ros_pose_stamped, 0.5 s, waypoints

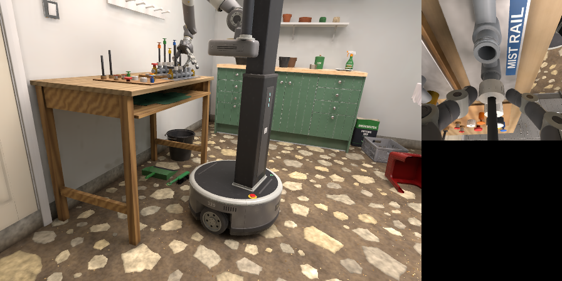R 500 -51 930, -9 49 -87, -99 -10 5, 41, tips 0 -33 175, 30 114 166, 0 31 178, -30 113 166. Base. Camera -606 1357 999, 48 -81 -32, -85 -52 5
pose: {position: {x: 0.4998, y: -0.0512, z: 0.9297}, orientation: {x: -0.711, y: 0.654, z: 0.206, w: 0.155}}
gripper: {position: 0.0413}
thumb: {thumb_x: 0.0000, thumb_y: -0.0334, thumb_z: 0.1755}
index: {index_x: 0.0303, index_y: 0.1138, index_z: 0.1656}
middle: {middle_x: 0.0000, middle_y: 0.0312, middle_z: 0.1783}
ring: {ring_x: -0.0303, ring_y: 0.1131, ring_z: 0.1660}
base: {forward: 0.0000, left: 0.0000, turn_left: 0.000}

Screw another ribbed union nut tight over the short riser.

pose: {position: {x: 0.5027, y: -0.0483, z: 0.9299}, orientation: {x: -0.908, y: 0.328, z: 0.252, w: 0.064}}
gripper: {position: 0.0423}
thumb: {thumb_x: 0.0000, thumb_y: -0.0340, thumb_z: 0.1755}
index: {index_x: 0.0303, index_y: 0.1243, index_z: 0.1572}
middle: {middle_x: 0.0000, middle_y: 0.0313, middle_z: 0.1782}
ring: {ring_x: -0.0303, ring_y: 0.1241, ring_z: 0.1580}
base: {forward: 0.0002, left: 0.0000, turn_left: 0.000}
